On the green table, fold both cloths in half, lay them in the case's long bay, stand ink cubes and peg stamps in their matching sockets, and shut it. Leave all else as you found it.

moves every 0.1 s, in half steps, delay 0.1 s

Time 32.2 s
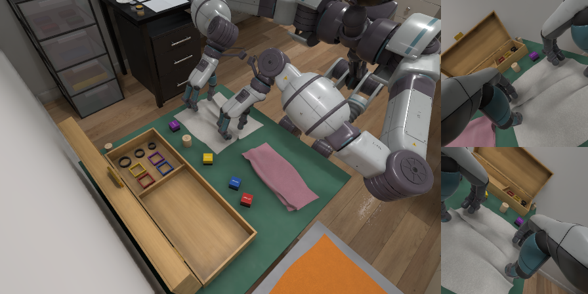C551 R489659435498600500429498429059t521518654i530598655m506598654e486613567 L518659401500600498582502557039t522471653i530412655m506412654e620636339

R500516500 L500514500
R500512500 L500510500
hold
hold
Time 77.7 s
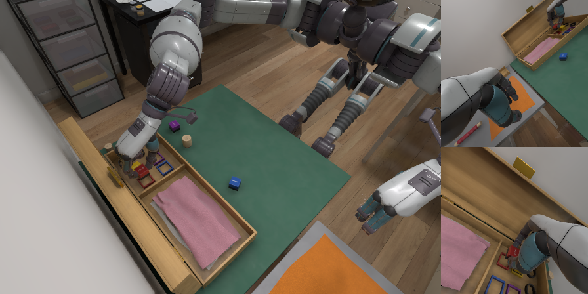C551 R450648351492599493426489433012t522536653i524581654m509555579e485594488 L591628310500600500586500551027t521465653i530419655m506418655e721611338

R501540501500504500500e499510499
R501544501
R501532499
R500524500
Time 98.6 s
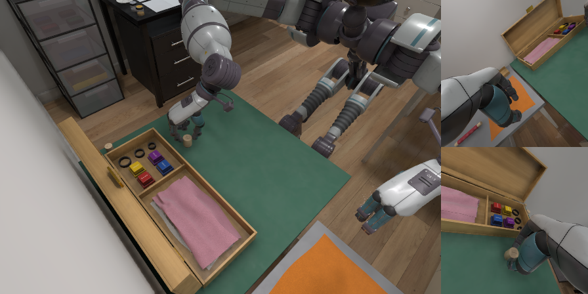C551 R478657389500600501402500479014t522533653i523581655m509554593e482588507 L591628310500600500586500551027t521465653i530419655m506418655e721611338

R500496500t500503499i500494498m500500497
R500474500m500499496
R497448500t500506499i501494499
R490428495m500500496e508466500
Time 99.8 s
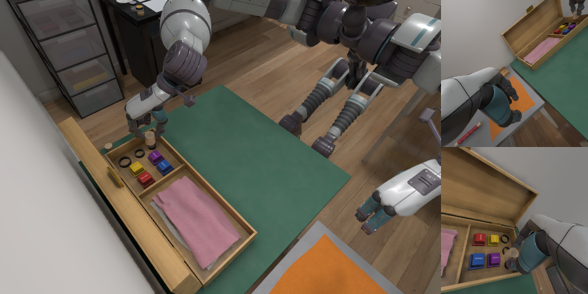C551 R449641377493600500402493479013t521533653i523579655m509555583e484584499 L591628310500600500586500551027t521465653i530419655m506418655e721611338

R408504461495500510500e507514461
R432518471497500508500
R458526482
R482520492
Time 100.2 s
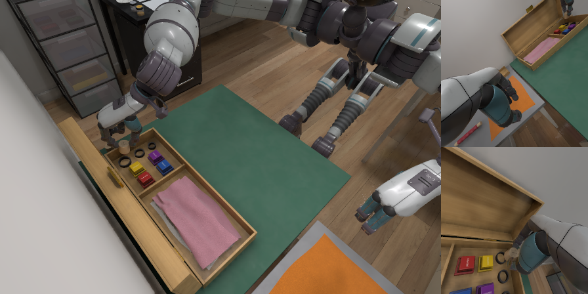C551 R433643370488599499403488479013t521533653i523579655m509555583e486587491 L591628310500600500586500551027t521465653i530419655m506418655e721611338

R493508498
hold
R500502500499500501500
hold
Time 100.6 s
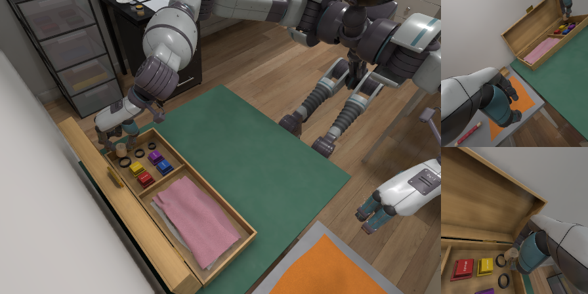C551 R431645370487599498403487479013t521533653i523579655m509555583e486589490 L591628310500600500586500551027t521465653i530419655m506418655e721611338

R500504500
R500518497
R500534494
R500540494
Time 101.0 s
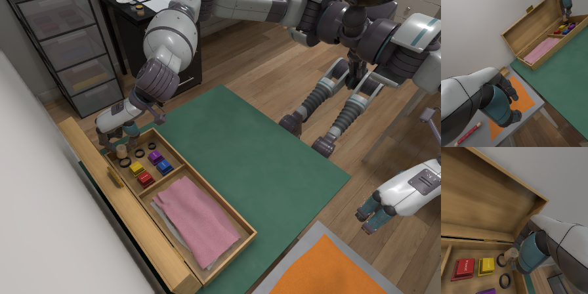C551 R431647369487599498403486479013t521533653i523579655m509555583e486590490 L591628310500600500586500551027t521465653i530419655m506418655e721611338

R500532497
R500526500e499508499
R500520500e500504500
R500512500
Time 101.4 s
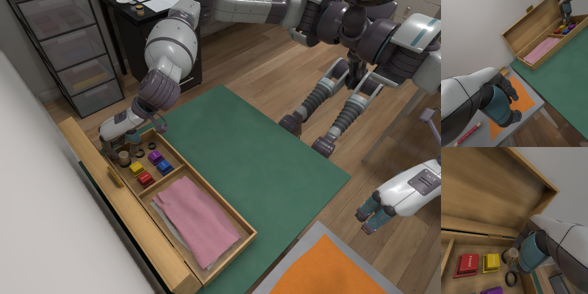C551 R431654369487599498403486480013t521533653i523579655m509555583e485593489 L591628310500600500586500551027t521465653i530419655m506418655e721611338

hold
hold
hold
Rt501504499i500496499
Rt500501500i500499500
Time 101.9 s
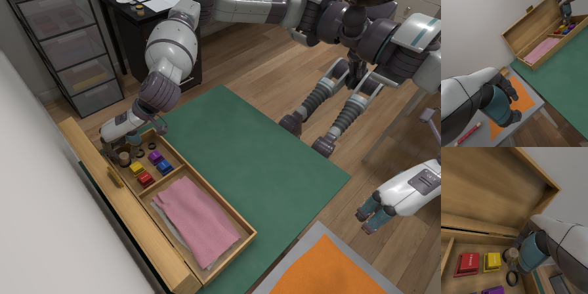C551 R431655369486599498403486480013t521533653i523579655m509555583e485593489 L591628310500600500586500551027t521465653i530419655m506418655e721611338

Rt500499500i500501500
hold
Rt500499500i500501500
Rt500499500
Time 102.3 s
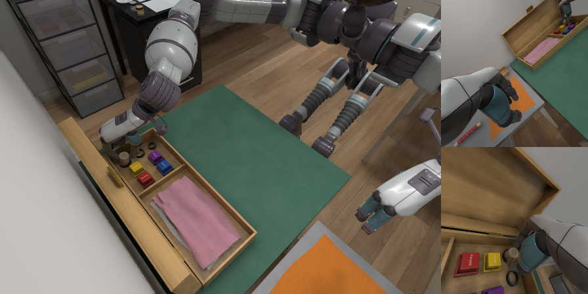C551 R431655369486599498403486480015t521532653i523581655m509555583e485593489 L591628310500600500586500551027t521465653i530419655m506418655e721611338

Rt500497500i500503500
Rt500496500i499504500
Rt500497500m500500501
Rt501500500i499503500m500500504
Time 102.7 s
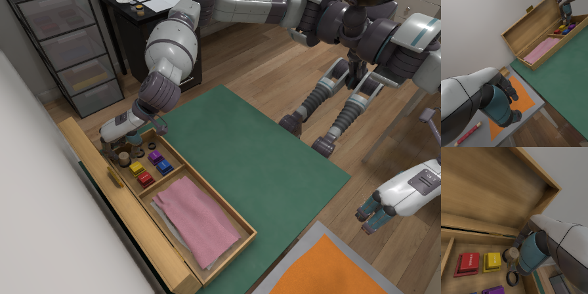C551 R431655369487599498403486480019t521530653i523583655m509555583e485593489 L591628310500600500586500551027t521465653i530419655m506418655e721611338

Rt500501500m500499504
Rm500500503
R500496500
R504476504
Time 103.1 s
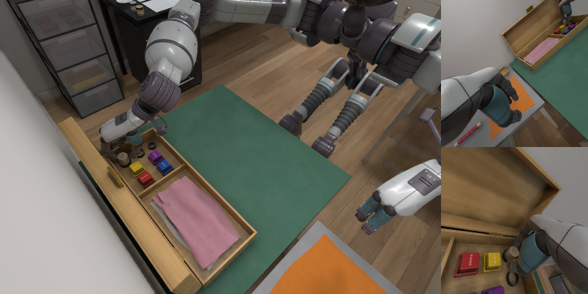C551 R431655369487599498403486480021t521529653i522587655m509554587e485593489 L591628310500600500586500551027t521465653i530419655m506418655e721611338

R504456513500498500500
R499452531502488496500m500500502
R489466546503480492500t500501500m500500503e488482563
R473482550503472489500
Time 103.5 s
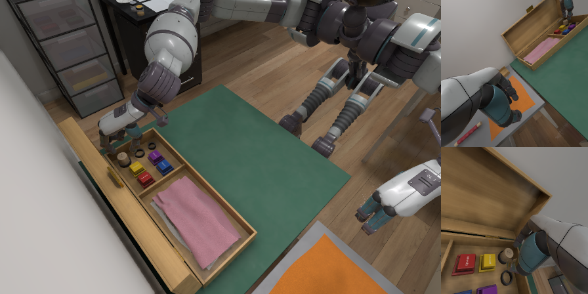C551 R432648371487599498404487476021t521529653i522587655m509554587e484591493 L591628310500600500586500551027t521465653i530419655m506418655e721611338

R462494547503466486500m499500503
R449506540503464486500m499500503
R443508529503466486500
R443512510502478490500
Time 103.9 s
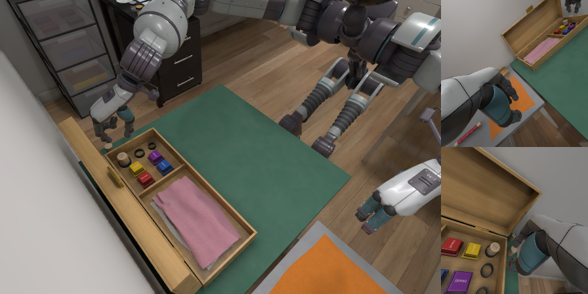C551 R425646381496600499411496455020t521530653i522587655m508554591e482592505 L591628310500600500586500551027t521465653i530419655m506418655e721610338

R451514491e502514476
R471512486e503504477
hold
hold
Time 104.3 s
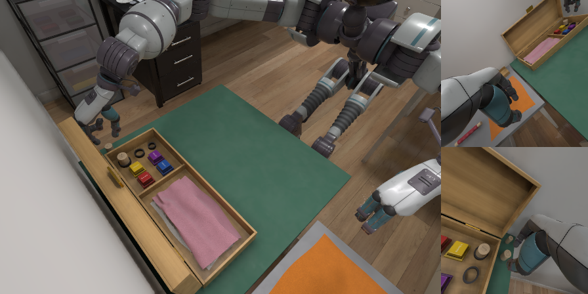C551 R416649381501600500415500447020t521530653i522587655m508554592e482595502 L591628310500600500586500551027t521465653i530419655m506418655e721611338

hold
hold
hold
hold
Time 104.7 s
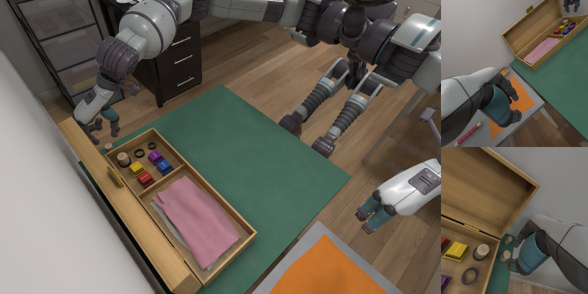C551 R416648381500600499415500447020t521530653i522587655m508554592e482595502 L591628310500600500586500551027t521465653i530419655m506418655e721611338

hold
R500500500
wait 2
R502518493
R503534489
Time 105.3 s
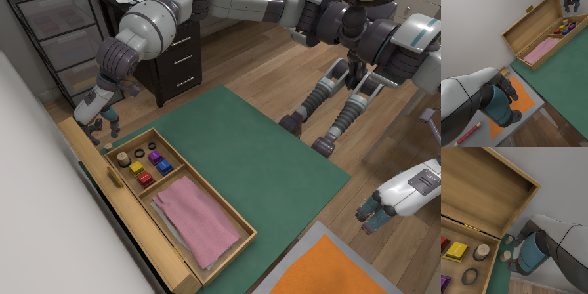C551 R416648381500600499415500447020t521530653i522587655m508554592e482595502 L591628310500600500586500551027t521465653i530419655m506418655e721611338

R502544490503498500500
R500538494
R500522500500500500500
R501506501
